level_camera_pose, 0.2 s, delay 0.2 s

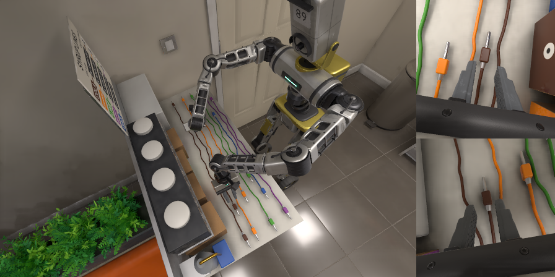R -201 908 661, -27 77 58, 91 0 42, 27. L -1 908 229, 21 87 -45, -91 0 -42, 27. Base. Camera 1821, -10 85 52, 99 12 0
R450727415473577558591500542027 L500727307521587455409500458027 B500500500

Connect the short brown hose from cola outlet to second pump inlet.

R449727415477577560591495541024 L499727307526586457410505457024
